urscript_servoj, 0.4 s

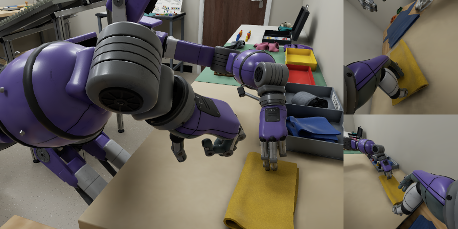R joints 143 82 -84 79 127 -88 -25, 464 -408 204, -13 33 -94, 81 58 9, 51, tips 15 14 124, 24 80 125, 6 80 125, -10 41 66. L joints 114 9 -76 74 85 -58 -32, 587 -134 29, 23 -3 -97, -3 100 -4, 37, tips 15 -21 124, 24 -72 125, 7 -73 126, -10 -40 66. Torso joints 302. Base. Camera 544 -778 455, -30 84 -45, 94 33 0
servoj([2.4933, 1.4352, -1.4648, 1.3800, 2.2152, -1.5430, -0.4301]) # right
rq_move(120) # right
set_thumb([0.015, 0.014, 0.124]) # right
set_index([0.024, 0.080, 0.125]) # right
set_middle([0.006, 0.080, 0.125]) # right
set_ring([-0.010, 0.041, 0.066]) # right
servoj([1.9968, 0.1633, -1.3300, 1.2861, 1.4803, -1.0205, -0.5574]) # left
rq_move(157) # left
set_thumb([0.015, -0.021, 0.124]) # left
set_index([0.024, -0.072, 0.125]) # left
set_middle([0.007, -0.073, 0.126]) # left
set_ring([-0.010, -0.040, 0.066]) # left
set_torso([0.302])
set_base([0.000, 0.000, 0.0000])

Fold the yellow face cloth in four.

set_ring([-0.010, 0.040, 0.066]) # right
servoj([1.9838, 0.1633, -1.3338, 1.2844, 1.4725, -1.0112, -0.5618]) # left
set_index([0.024, -0.073, 0.125]) # left
set_middle([0.006, -0.073, 0.126]) # left
